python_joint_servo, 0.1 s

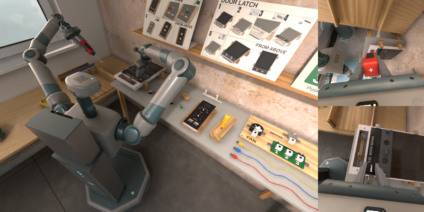R joints 140 29 -119 103 -44 57 -11, 569 -38 987, 15 40 -91, 93 -36 0, 30. L joints 141 52 -121 59 -24 106 -71, 568 396 1134, -1 -70 -71, 100 -2 0, 42. Torso joints 446. Base. Camera -307 -513 1654, 65 23 -72, 33 -94 0
right.servo_j([2.443, 0.497, -2.081, 1.791, -0.762, 0.993, -0.197])
right.gripper.move(0.030)
left.servo_j([2.457, 0.913, -2.106, 1.034, -0.412, 1.846, -1.242])
left.gripper.move(0.042)
torso.move(0.446)
base.move(0.000, 0.000, 0.000)

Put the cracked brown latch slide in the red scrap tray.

right.servo_j([2.492, 0.424, -2.055, 1.802, -0.719, 0.975, -0.127])
left.servo_j([2.455, 0.911, -2.106, 1.030, -0.411, 1.848, -1.242])
left.gripper.move(0.032)
